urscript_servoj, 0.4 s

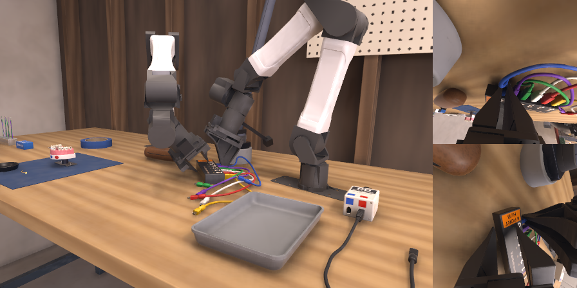R joints 55 40 84 71 52 -14, 172 25 24, -62 19 -76, -67 38 64, 38. L joints 83 -14 142 32 109 48, 113 63 16, 36 -28 -89, 54 84 -4, 8. Camera 702 633 226, -69 -71 -18, -72 69 2
servoj([0.9538, 0.6945, 1.4701, 1.2343, 0.9063, -0.2405]) # right
rq_move(126) # right
servoj([1.4552, -0.2447, 2.4794, 0.5616, 1.9071, 0.8355]) # left
rq_move(228) # left

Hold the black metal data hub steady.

servoj([0.9556, 0.6924, 1.4696, 1.2372, 0.8967, -0.2404]) # right
rq_move(106) # right
servoj([1.4553, -0.2456, 2.4815, 0.5640, 1.9224, 0.8363]) # left
rq_move(177) # left
